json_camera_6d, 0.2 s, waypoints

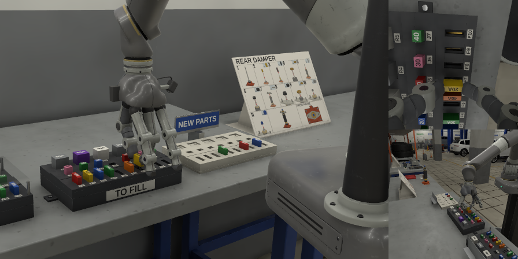R -122 50 1100, -2 96 26, 62 22 -75, 21, tips 0 -24 174, 30 100 174, 0 21 177, -30 94 176. Camera 1317, 4 -96 -29
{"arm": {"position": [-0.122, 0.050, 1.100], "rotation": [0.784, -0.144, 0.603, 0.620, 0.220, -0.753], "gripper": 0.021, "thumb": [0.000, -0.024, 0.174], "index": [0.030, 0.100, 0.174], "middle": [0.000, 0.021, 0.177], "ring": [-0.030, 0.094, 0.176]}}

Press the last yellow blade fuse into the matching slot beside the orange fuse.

{"arm": {"position": [-0.121, 0.055, 1.101], "rotation": [0.784, -0.144, 0.603, 0.620, 0.220, -0.753], "gripper": 0.007, "thumb": [0.000, 0.009, 0.158], "index": [0.030, 0.100, 0.175], "middle": [0.000, -0.029, 0.146], "ring": [-0.030, 0.094, 0.176]}}
